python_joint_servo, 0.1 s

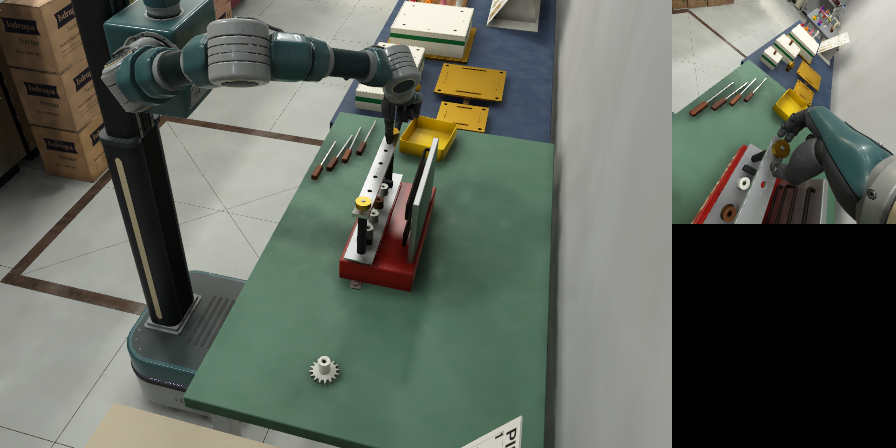R joints 120 24 -128 86 -26 47 120, 542 26 194, -2 -1 -100, -1 100 -1, 38, tips 15 20 124, 24 73 125, 7 73 125, -10 40 66, -22 40 59. Torso joints 643. Base. Camera 733 -1131 918, -20 74 -65, 96 27 1
arm.servo_j([2.094, 0.414, -2.227, 1.510, -0.453, 0.828, 2.090])
arm.gripper.move(0.038)
arm.move_thumb(0.015, 0.020, 0.124)
arm.move_index(0.024, 0.073, 0.125)
arm.move_middle(0.007, 0.073, 0.125)
arm.move_ring(-0.010, 0.040, 0.066)
arm.move_little(-0.022, 0.040, 0.059)
torso.move(0.643)
base.move(0.000, 0.000, 0.000)

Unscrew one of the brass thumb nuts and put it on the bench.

arm.servo_j([2.255, 0.385, -2.399, 1.687, -0.471, 0.512, 2.448])
arm.move_middle(0.006, 0.074, 0.125)
arm.move_little(-0.021, 0.040, 0.059)
